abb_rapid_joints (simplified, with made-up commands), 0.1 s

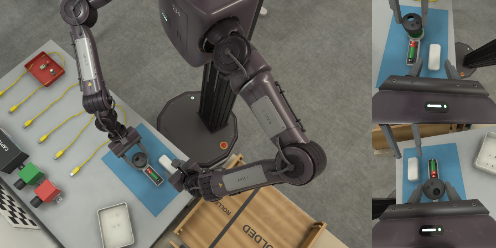R joints 70 2 -111 70 -30 12 -125, 410 201 918, -16 63 -76, 97 24 0, 57. L joints 56 88 -108 109 -21 20 -152, 315 295 911, 16 -62 -77, -97 -25 0, 56. Torso joints 876. Base. Camera 411 540 2033, -19 -31 -93, -86 51 1
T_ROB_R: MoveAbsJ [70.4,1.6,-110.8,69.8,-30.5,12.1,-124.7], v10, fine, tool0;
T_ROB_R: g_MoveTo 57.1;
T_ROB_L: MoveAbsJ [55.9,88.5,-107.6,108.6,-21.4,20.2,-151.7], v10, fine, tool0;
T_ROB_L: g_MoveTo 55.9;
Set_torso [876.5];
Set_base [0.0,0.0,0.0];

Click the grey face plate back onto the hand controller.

T_ROB_R: MoveAbsJ [69.6,1.1,-111.3,68.5,-29.9,12.5,-125.3], v60, fine, tool0;
T_ROB_R: g_MoveTo 47.2;
Set_base [-0.2,0.1,0.0];
